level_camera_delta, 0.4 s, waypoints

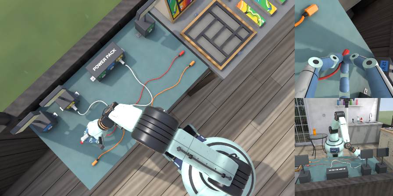R -287 1044 -47, -65 62 -44, -74 -38 55, 2, tips 0 -10 146, 6 3 144, -8 6 146. Base. Camera 1914, 0 99 14, 100 0 0

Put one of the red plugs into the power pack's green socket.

R535479574507547483498t500506498i495497497m507494496 B500500500
